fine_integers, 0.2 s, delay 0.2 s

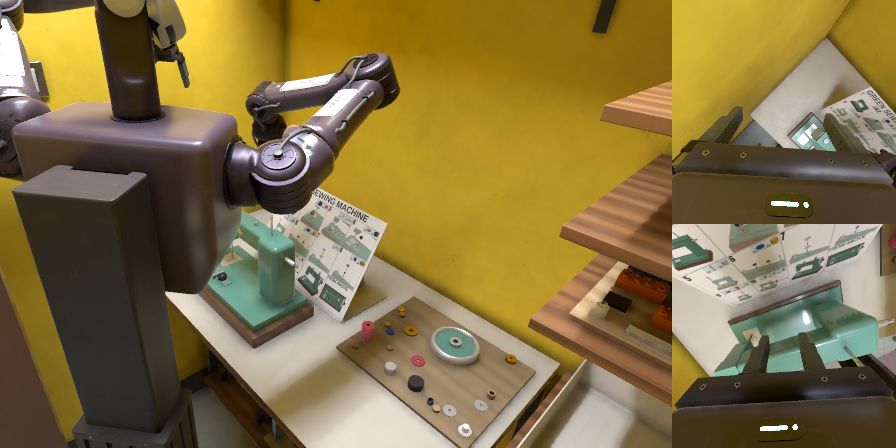R 453 -113 285, 1 0 -100, -82 -57 -1, 39. L 601 214 554, 39 -1 -92, -1 -100 1, 110. Base. Camera -601 -372 822, 87 7 -48, 11 -99 6
45331,-11349,28546,-27751,14602,-89,3862,60134,21419,55357,30727,-68,6198,11000,0,0,0

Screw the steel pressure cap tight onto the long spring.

41217,-19388,23848,-25994,17620,-23,3862,60132,21421,55358,30722,-62,6198,11000,4,-2,1
